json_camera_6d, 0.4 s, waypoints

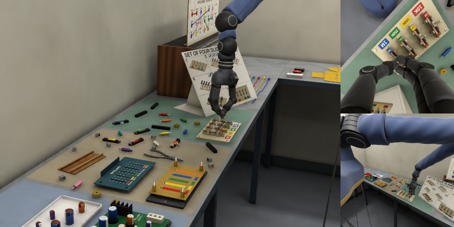R 212 -10 1772, -6 97 23, -92 4 -39, 0, tips 0 -7 176, 15 7 178, -15 5 177. Base. Camera 1465, 2 -95 -32
{"arm": {"position": [0.212, -0.010, 1.772], "rotation": [0.385, 0.231, -0.893, -0.921, 0.038, -0.387], "gripper": 0.000, "thumb": [0.000, -0.007, 0.176], "index": [0.015, 0.007, 0.178], "middle": [-0.015, 0.005, 0.177]}, "base": [0.000, 0.000, 0.000]}

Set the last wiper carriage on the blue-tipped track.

{"arm": {"position": [0.213, -0.006, 1.772], "rotation": [0.364, 0.232, -0.902, -0.930, 0.032, -0.367], "gripper": 0.000, "thumb": [0.000, -0.002, 0.173], "index": [0.015, 0.003, 0.175], "middle": [-0.015, 0.002, 0.176]}, "base": [0.000, 0.000, 0.000]}
